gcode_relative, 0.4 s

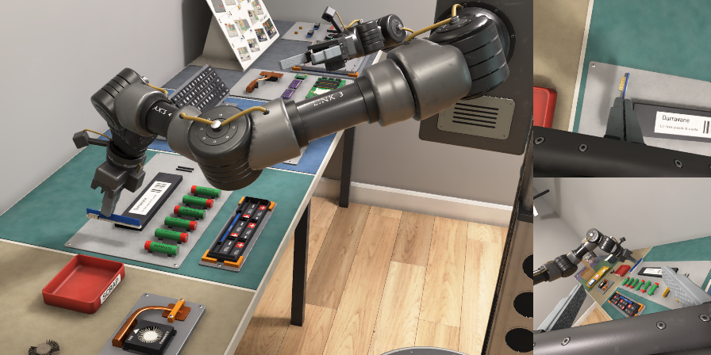R 441 -122 256, 52 85 -7, 77 -51 -39, 110. L 689 309 59, 36 0 -93, 0 -100 0, 1. Camera 25 1271 745, 29 -83 -48, -94 -34 2

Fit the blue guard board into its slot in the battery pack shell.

T2 G91 G1 X-66.7 Y-33.0 Z0.9 A-0.2 B0.0 C-26.9 S0.0
